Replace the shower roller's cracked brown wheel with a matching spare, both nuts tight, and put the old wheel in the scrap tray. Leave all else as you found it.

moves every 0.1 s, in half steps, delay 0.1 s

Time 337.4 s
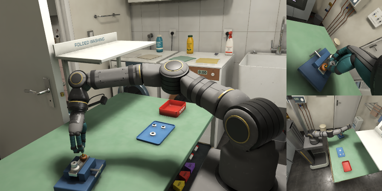C522 R446606405500600500485500401012t512526604i520551605m505551605e524555420

hold
hold
hold
R502496505500506500500
R505494510500514500500
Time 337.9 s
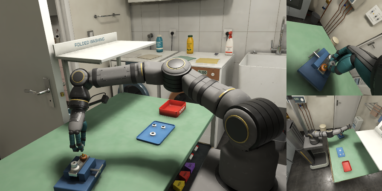C522 R446605405500600500483500401012t512526604i520551605m505552605e525555421

R509496522500530500500
R514500533500544500500e552486528
R518510545500558500500e567486533
R521522553500568500500
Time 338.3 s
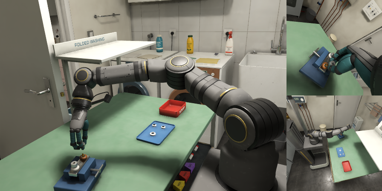C522 R447605408500600500471500404012t512526604i520551605m505552605e529553423

R522542557500574500500
R524560558498576499500
R524574558497576501500
R522580555499572502500t500507498i500497499m500494498
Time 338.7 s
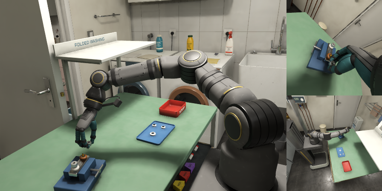C522 R450611417501600500434501425012t512526604i520551605m505552605e543550428

R519580546499558502500t501508498
R514574533500542500500t501510497m500493497
R508562518500524500500
R503546510t500507498m500495498
